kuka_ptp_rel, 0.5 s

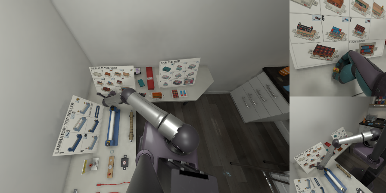R joints -58 99 25 42 76 -47 -18, 423 607 841, 17 47 -87, 95 -33 0, 12, tips 15 28 124, 15 66 126, 7 44 74, -10 41 66, -21 39 59. Torso joints 908. Base. Camera 4 167 1773, 45 7 -89, 16 -99 0

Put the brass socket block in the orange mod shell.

GRIP(0.0)
SET_thumb({thumb_x 0.2, thumb_y 5.9, thumb_z 0.0})
SET_index({index_x 1.7, index_y -10.4, index_z -0.3})
